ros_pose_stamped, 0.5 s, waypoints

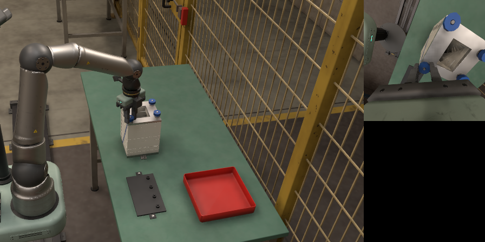R 424 197 200, 0 0 -100, 84 54 0, 27. Base. Camera 104 -1162 1281, 29 74 -61, 95 -30 10
pose: {position: {x: 0.4244, y: 0.1970, z: 0.1996}, orientation: {x: -0.480, y: -0.877, z: 0.000, w: 0.000}}
gripper: {position: 0.0269}
base: {forward: 0.0000, left: 0.0000, turn_left: 0.000}

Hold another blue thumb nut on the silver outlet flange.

pose: {position: {x: 0.4245, y: 0.1969, z: 0.1999}, orientation: {x: -0.484, y: -0.875, z: 0.000, w: 0.000}}
gripper: {position: 0.0419}
base: {forward: 0.0000, left: 0.0007, turn_left: 0.000}
